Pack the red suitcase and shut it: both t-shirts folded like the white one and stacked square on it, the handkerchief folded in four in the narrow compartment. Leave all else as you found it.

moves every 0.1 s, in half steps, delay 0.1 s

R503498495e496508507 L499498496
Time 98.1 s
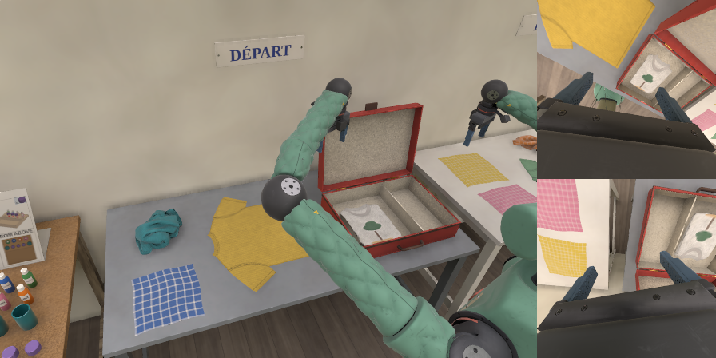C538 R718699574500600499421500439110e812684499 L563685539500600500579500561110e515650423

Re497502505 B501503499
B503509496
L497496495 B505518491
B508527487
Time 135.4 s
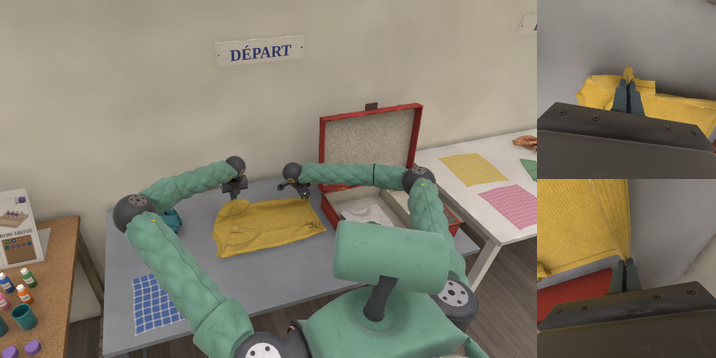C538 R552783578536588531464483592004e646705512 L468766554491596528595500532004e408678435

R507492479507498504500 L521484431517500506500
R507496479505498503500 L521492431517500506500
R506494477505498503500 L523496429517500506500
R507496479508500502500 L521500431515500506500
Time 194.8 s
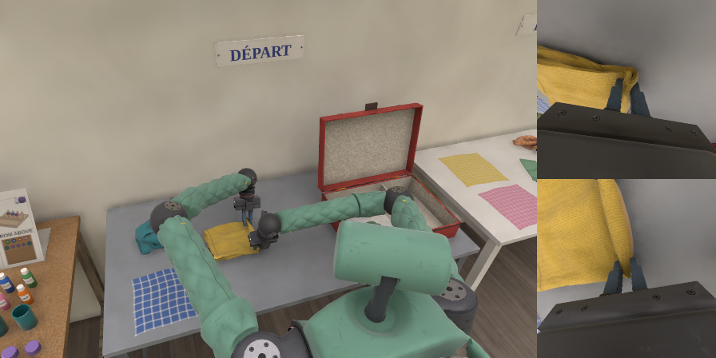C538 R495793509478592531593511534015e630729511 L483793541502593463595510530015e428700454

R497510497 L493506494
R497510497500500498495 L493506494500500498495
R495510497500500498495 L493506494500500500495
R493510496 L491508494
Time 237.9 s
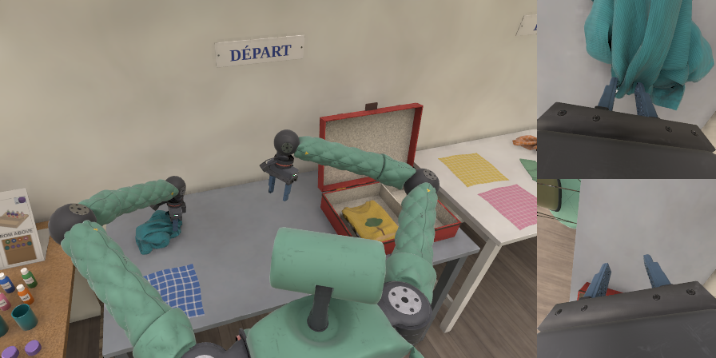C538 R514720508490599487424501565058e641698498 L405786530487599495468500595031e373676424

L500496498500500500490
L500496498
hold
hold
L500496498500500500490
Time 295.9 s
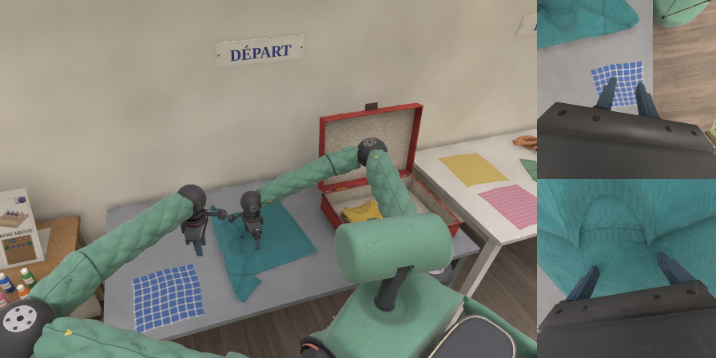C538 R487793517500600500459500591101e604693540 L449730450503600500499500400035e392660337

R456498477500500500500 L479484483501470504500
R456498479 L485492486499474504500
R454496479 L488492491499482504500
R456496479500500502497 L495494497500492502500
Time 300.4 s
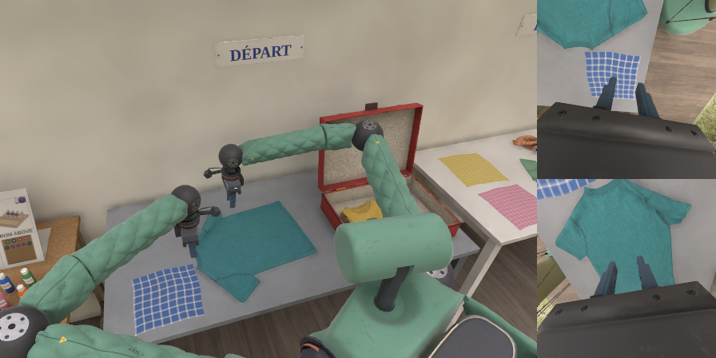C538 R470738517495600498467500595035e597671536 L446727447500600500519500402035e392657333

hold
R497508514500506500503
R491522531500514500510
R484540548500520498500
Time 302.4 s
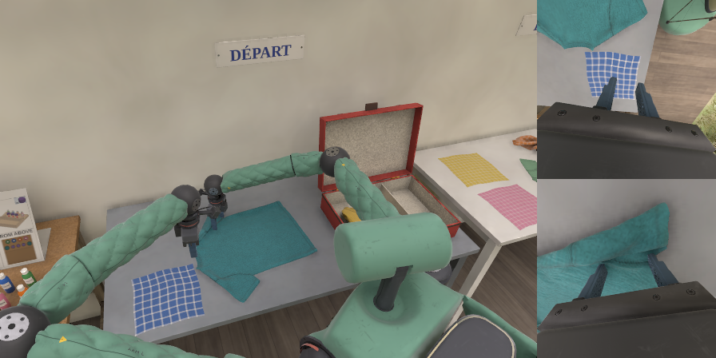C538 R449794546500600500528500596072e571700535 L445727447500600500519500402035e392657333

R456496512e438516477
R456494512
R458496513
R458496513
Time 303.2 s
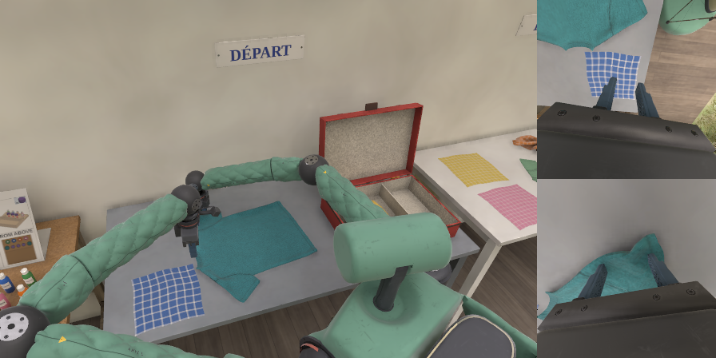C538 R429793551500600500528500596072e551703527 L445727447500600500519500402035e392657333

R462486512500500500497
R478472505500500500509
R498452501500498500505
R511426496501494502500
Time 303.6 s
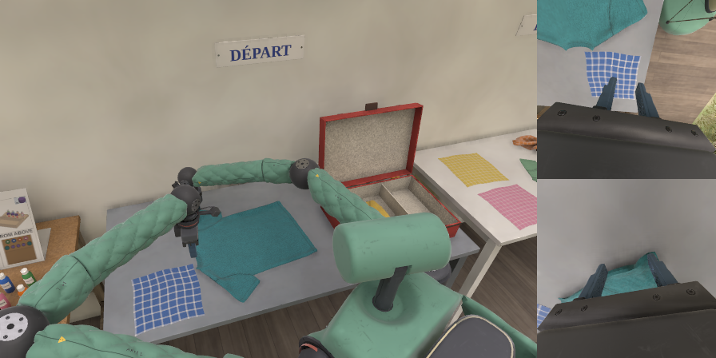C538 R422788553501600500527500596068e543703522 L445727447501600500519500402035e392657334

R518408494501490502490
R523400489501480502494
R527404482501472502497
R533408475501470502500e526458510
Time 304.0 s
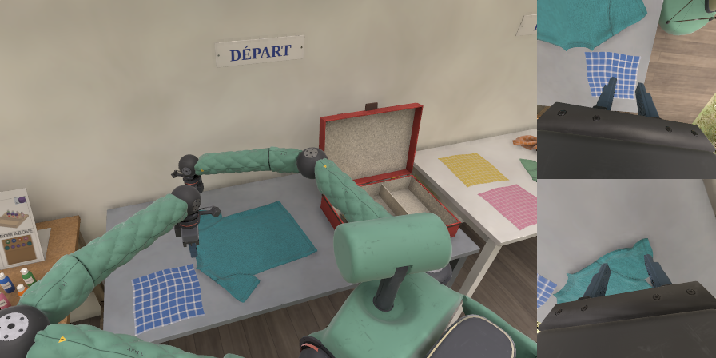C538 R426771552499600501516499599061e549695525 L446727447500600500519500402035e393657333

R536412470501472502488e531456509
R541416465501472502500
R545420459501472502494
R548426454501472502500
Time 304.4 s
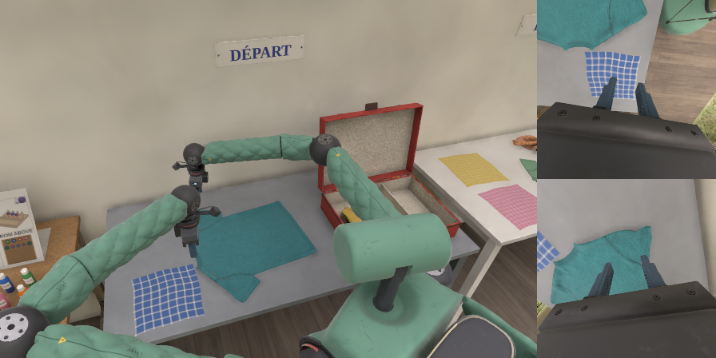C538 R433753545497600502495497600043e560682529 L445727447501600500519500402035e392657333

R553430451501474502495
R556434448502474500500
R554438445500476500497
R544452455500482502500
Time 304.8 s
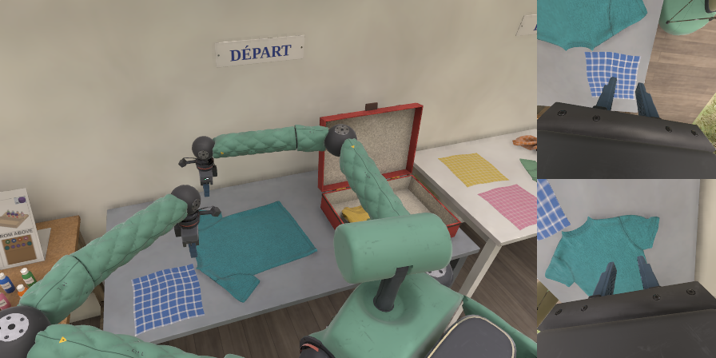C538 R445737533494600503474495596035e575673532 L445727447501600500519500402035e392657333

R535468467500486500500
R521484482
R508494494
hold
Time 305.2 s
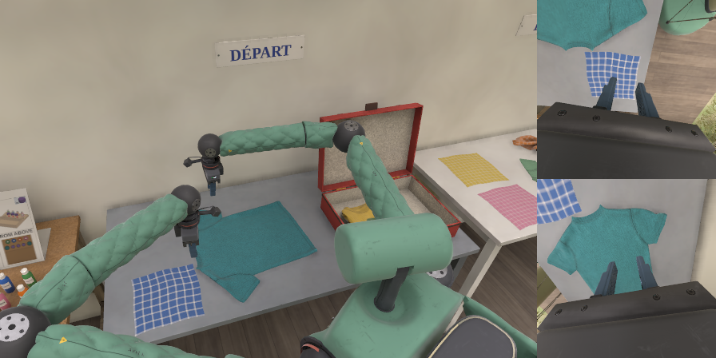C538 R450733528494600503468495594035e580671533 L445727447500600500519500402035e392657333

hold
B500500499
R504496499 B500504490
B500512474
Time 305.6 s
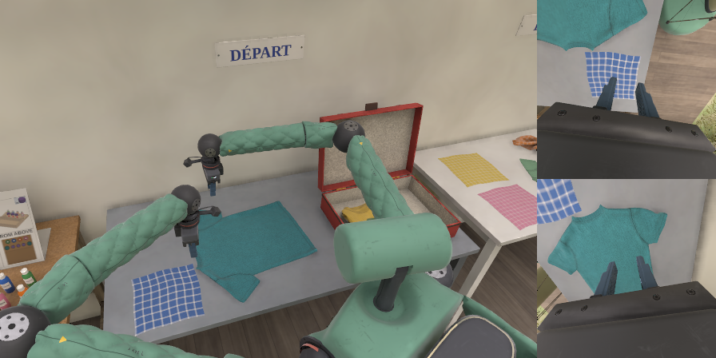C538 R450733528494600503468495595035e580671533 L446727448501600500518500402035e392657334

R504496501500500502500 B501520457
B502526446
B502528440
B502529438
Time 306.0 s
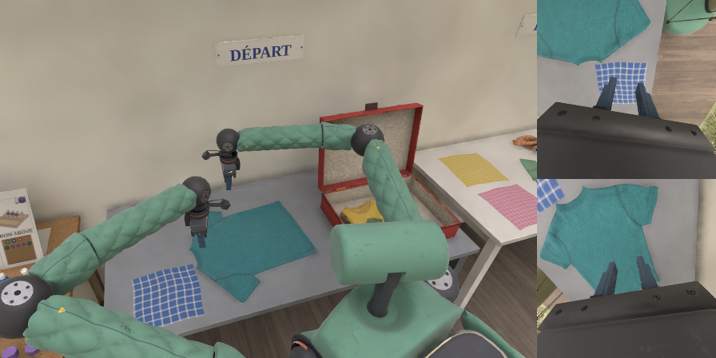C538 R468733539494600504481495598035e595671527 L453727459500600500505500400035e385657350

B501525446
B501519457
B501511474
hold
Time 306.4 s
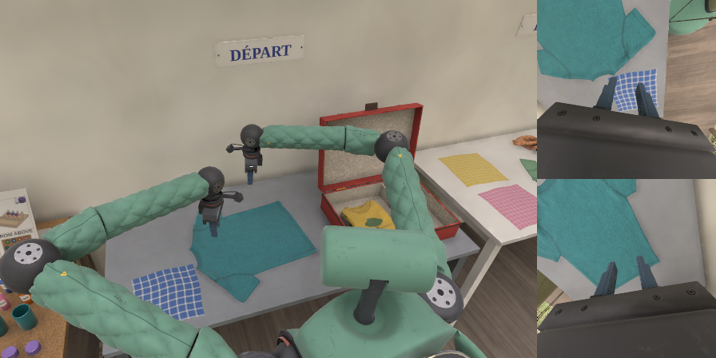C538 R489733547494600505496495600035e616671515 L462727471500600500490500401035e379657377

hold
hold
hold
hold
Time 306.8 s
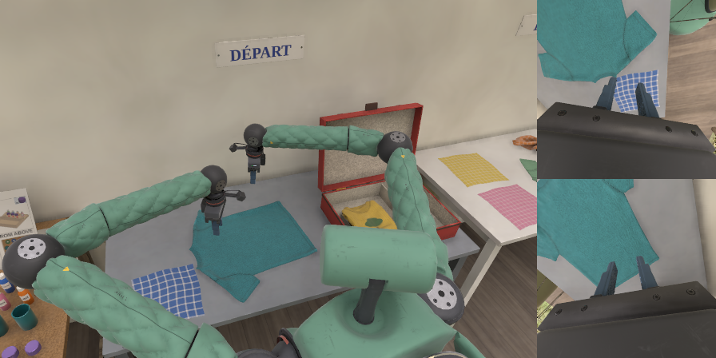C538 R490733548494600505496495600035e616671515 L462727471500600500489500401035e379657378

R520498486500498500500 L509504488500496500500
R540500472500494500500 L520514476502492500500
R562502457500490500500 L531524464502486500500
R577508444500486498500 L537530455502482500500
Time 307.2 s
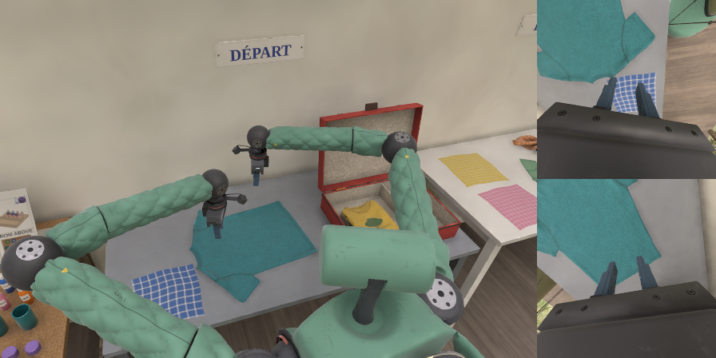C538 R496733542495600505492495600035e624671514 L465731467500600501496501400035e378658377

R582514441500484498500 L540536452502480500500e502506511
R579520443500484498500 L538540454502480500503e503504513
R579526445500486498500 L535542457502478500500
R579534445499484496500e564520489 L533546458502478500500
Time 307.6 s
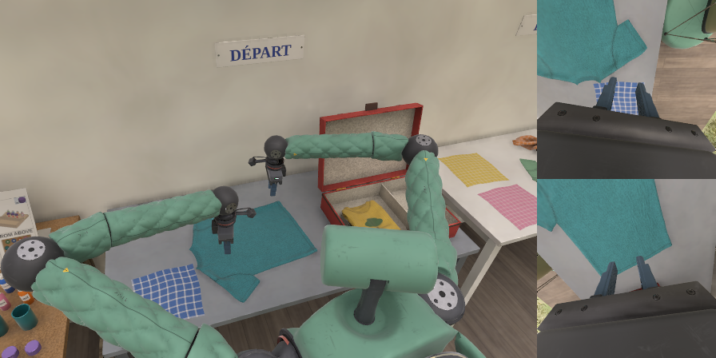C538 R511737532495600505482494598035e637672512 L472738458500600502509502400038e378658377

R579540447499482496500e565522487 L532550462502478500500
R574542450500484498500e557526487 L527554465502476500500
R571546451500484498500e557532487 L523556471502476500500
R571552453499482498500e553532486 L521558474502476500500
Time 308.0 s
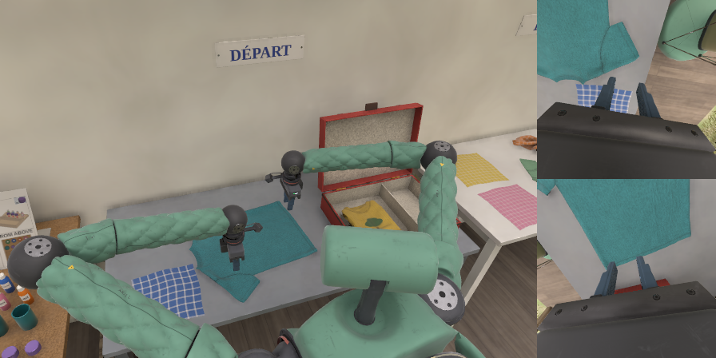C538 R527746521496600505470494595035e653676509 L478750451499600504526504404038e378661380

R570560457499482496500 L516562483502476500500
R565562462501484496500 L511562490502478500500
R555570466500490498500 L507566496502486500500e502538533
R550578471 L505568497e506538534
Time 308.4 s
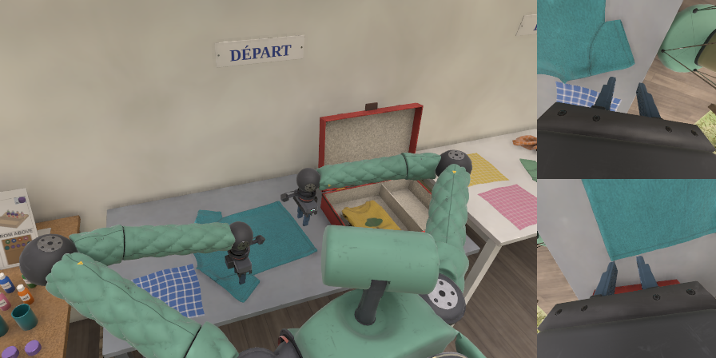C538 R542760512498600505458494591035e666683505 L481764448497600505542505409038e379666386

R542582477 L502568499e505540532
R536586478 L502568500e501544529
R526568486 L500554498e503538523
R517550490 L500538498500500498500e501528515
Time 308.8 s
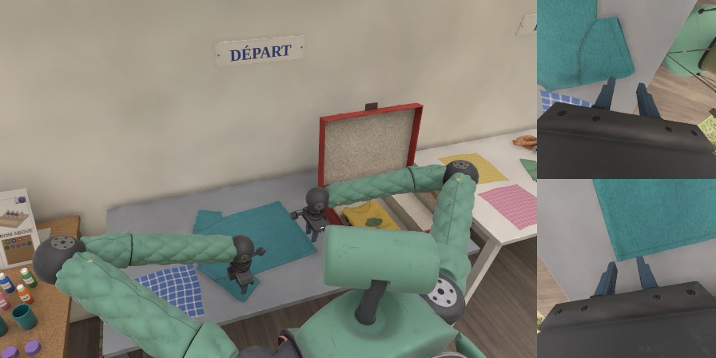C538 R550778508498600505458495591035e673691502 L482779448497600505543505410038e380674392

R508524494 L499518498e501518506
L499504496
hold
R500496498
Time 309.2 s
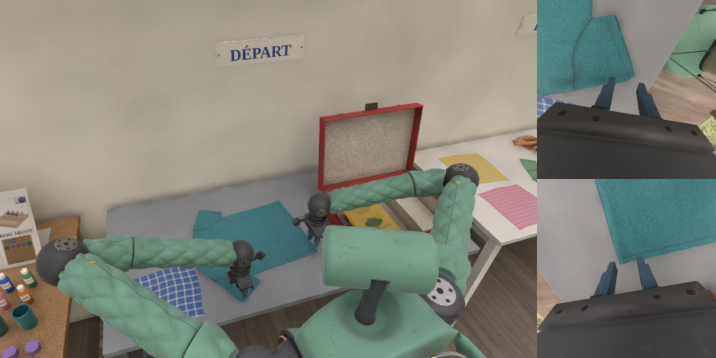C538 R552783507498600505458495591035e675694501 L482782448498600505543505410038e380677394

hold
hold
L498500500
R497498497 L496500499
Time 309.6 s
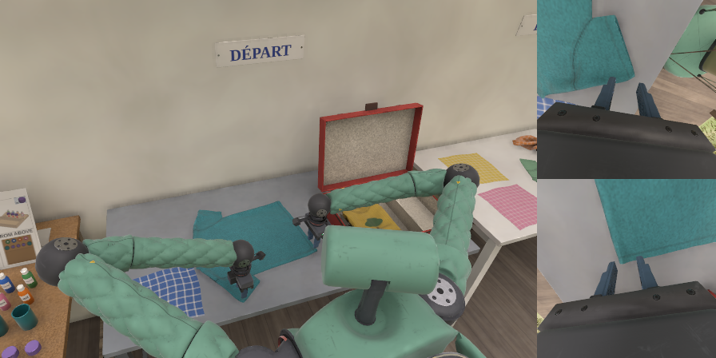C538 R552783507498600505458495591035e675694501 L482782448498600505543505410038e380677394

hold
hold
hold
R503524495 L495526495
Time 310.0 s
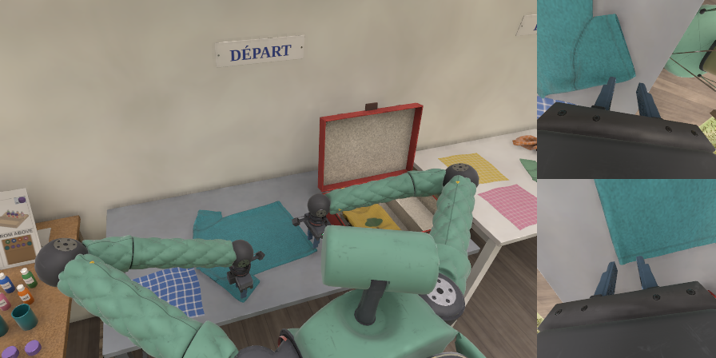C538 R552783507498600505458495591035e675694502 L482783448498600505543505410038e380678394

R508550492 L492552492
R506552491e488524507 L493554494
R501538496e486512509 L497540497
R499524498e488514507 L499524498
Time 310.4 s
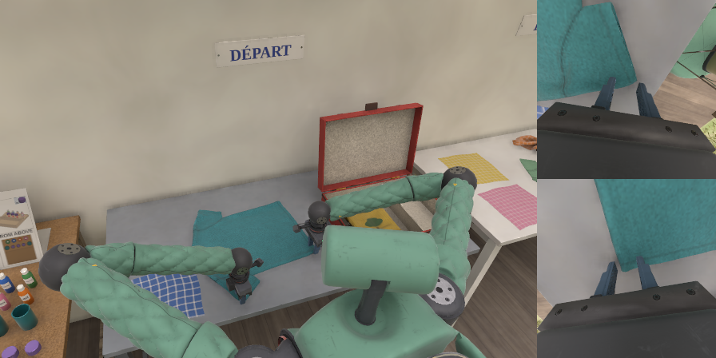C538 R553792506498600505458495591035e674698502 L480792448498600505543505410038e379683395

R501514496e490510506 L501514496
R501504496e488506505 L501504496
R499504496500498500494 L500502498500500500490
R499504498 L498502500500500500490
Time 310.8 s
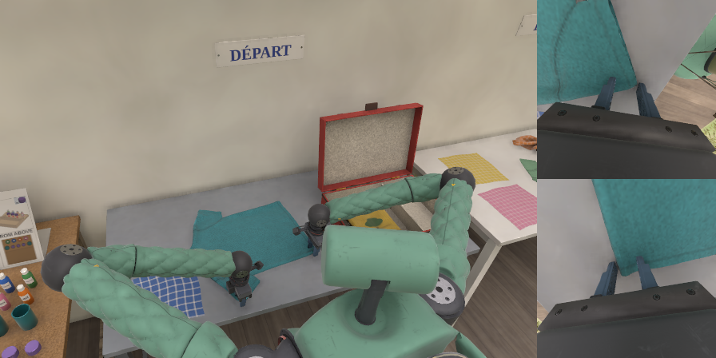C538 R553795506498600505458495590035e674699502 L480795448498600505543505410037e379686396

R498504501500500500489 L498502501500500500490
R497504503 L497502503
R497502503500500500490 L497502503500500500490
R497504503500500500490 L497502505500500500490
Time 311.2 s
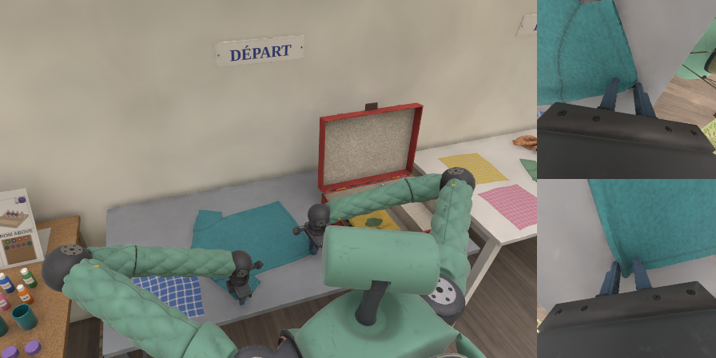C538 R553795507498600505458494590015e673699503 L480795448498600505542505410028e379686396

R498504501498500500497 L497502505500500500490
R497504503 L497502503500500500492
R497504503500500500496 L497502503500500500491
R497504503 L495502503
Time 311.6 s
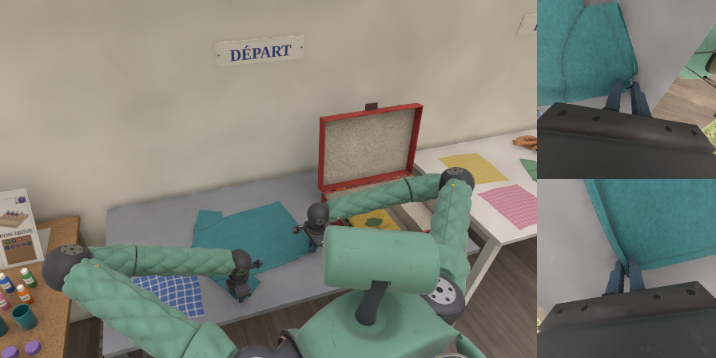C538 R552795508498600505457494590005e673699503 L480795450498600505542506410008e379685396

R498504501 L496504501
R497504503 L497502503500500500495
R497504503 L497502503
L498502501
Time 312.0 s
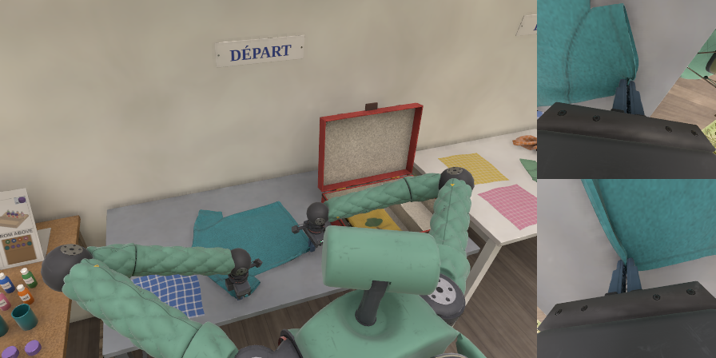C538 R552795509498600505457494590004e673699503 L479795450498600505542506410003e379685396

hold
hold
R498492500496500499500 L498478501496500499500
R498482501493500496500 L494452507493500496500e498470489
R497476503491500496495 L493440513491500496500e500464490
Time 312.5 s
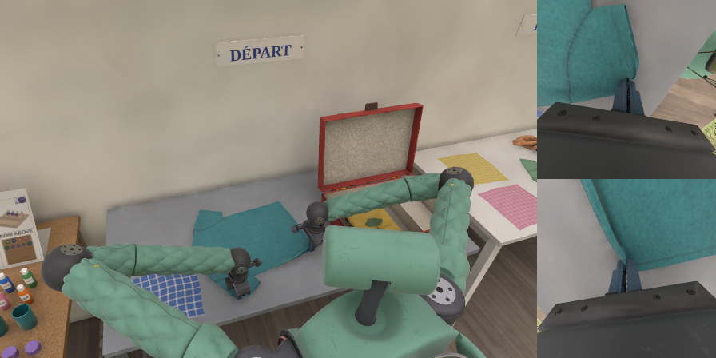C538 R552794509498600504458496590004e672699503 L479793451498600504542504409003e379685396

R497472505491500496500 L490440514489500495500e502470492
R494474507493500496500 L489446522489500495500e499478494
R494476509493500496500 L484448531491498496500e502482499
R493478513493500496500 L481454537491498496500e502484500
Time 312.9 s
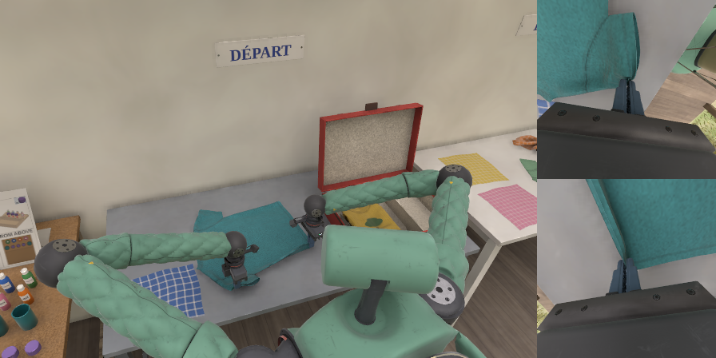C538 R551790511501600497457503590003e671697504 L477781455501600497542496409003e379677393

R492478517491500496500 L480456542491500496500
R490482516491500496500 L477460546491500496500
R490482518493500496500 L473464551491500496500
R489484520493500494500 L472468555491500496500
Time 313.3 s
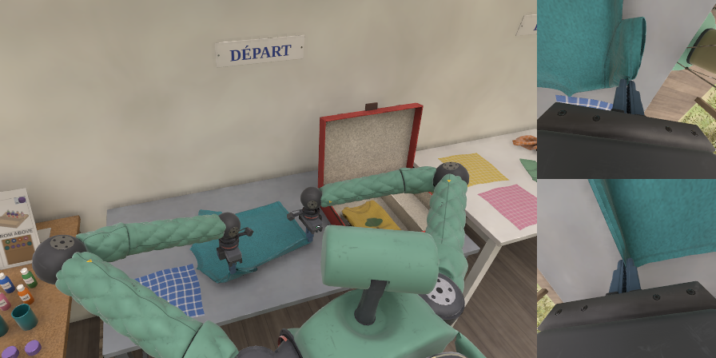C538 R549786514504599491458510590003e668695505 L473772464505599489543488410003e380674393

R489486520491500494500 L472474557491500496500e514502528
R489488522491500496500 L471480559493500496500e517504533
R489490522493500496500 L469484560493500496500e516510535
R489492522493500496500 L469492560491500496500e517516539
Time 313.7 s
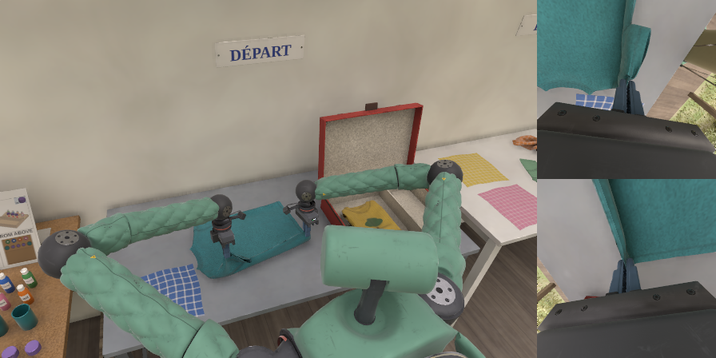C538 R547783519507598484458517589003e663695507 L466767477508598483542481411003e382673397

R489494522493500496500 L469498560491500496500e520520544
R489498522493500496500 L469504560491500496500e522526546
R487500520493500496500 L472510557493500496500e524526547
R489500520491500496500 L472514557493500496500e525530549
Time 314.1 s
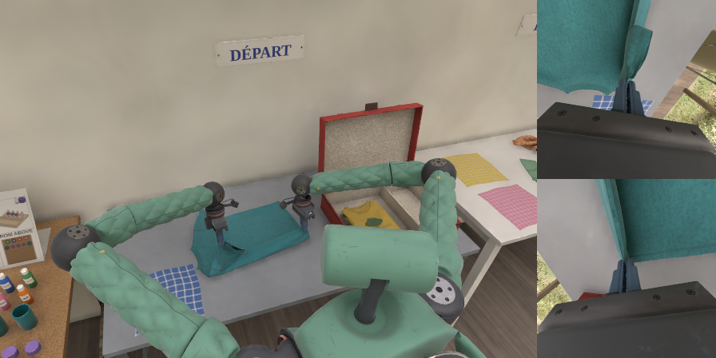C538 R544783524510597479459523588003e658695509 L460767491511596475541473413003e386676404

R490502518491500496500 L475518554491500496500e529532552
R490506516493500496500e462508513 L476526550491500496500
R492508515493500496500 L478530542493500496500
R492508515491500496500 L479536538493500496500
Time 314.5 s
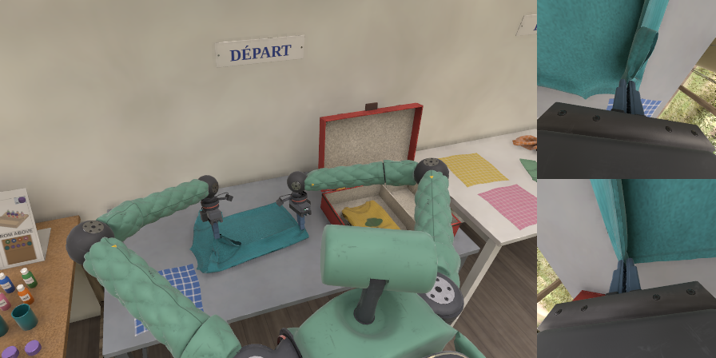C538 R542784529513595473460530586003e653696511 L455771503515594469540466415003e390680412

R493512511491500496500 L484538531491500496500
R494514507493500496500 L486542525491500496500
R494516507493500496500 L489544520493500496500e529544542
R497516503493500496500 L491548512493500496500
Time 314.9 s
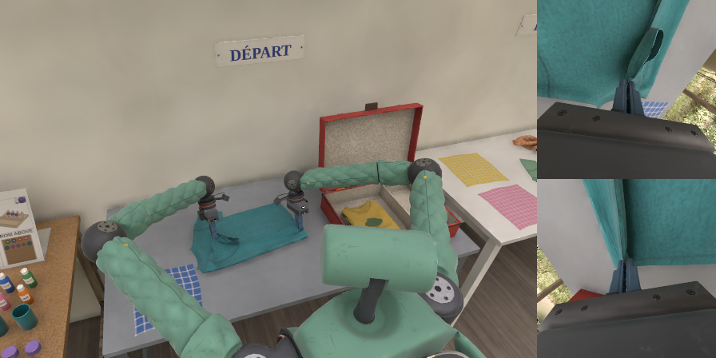C538 R541787532515593466460537584003e648698513 L451780511518591462539458418003e394689419

R498514500493500496500 L496546507493500496500
R499508498 L498528501495500497500
R499500498499500498500 L499506498498500500500
hold
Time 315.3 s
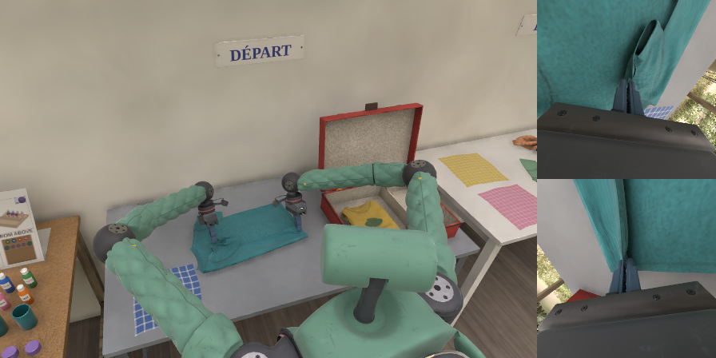C538 R540791533518591462461542582003e645700514 L449789513520588457537453420003e397695424

hold
L499498498
hold
hold
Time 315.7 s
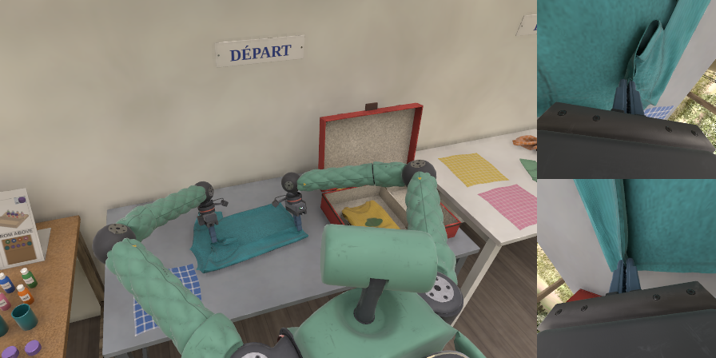C538 R540791533518591462462542582003e645700514 L450789513520588458538453420003e397695424

L499498498
hold
R500496498
hold
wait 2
